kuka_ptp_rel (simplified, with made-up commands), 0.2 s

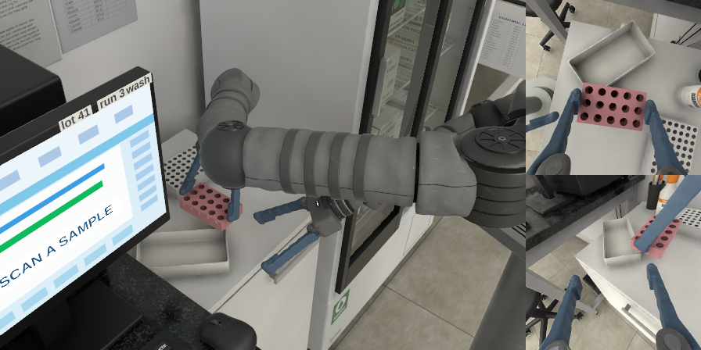R joints 48 -6 -92 87 25 -53 -119, 408 345 822, 39 74 -55, 88 -47 0, 124. L joints 81 44 -100 81 -144 113 112, 559 388 836, -12 37 -92, 95 32 0, 120. Camera -259 829 1717, 62 -44 -66, -57 -82 2

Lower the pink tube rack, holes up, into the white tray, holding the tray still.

R: PTP_REL {A1 1.08, A2 -0.01, A3 -1.10, A4 0.01, A5 -0.07, A6 0.29, A7 1.52}
L: PTP_REL {A1 -0.32, A2 0.55, A3 0.54, A4 -1.15, A5 0.56, A6 0.77, A7 1.74}
L: GRIP(108.0)
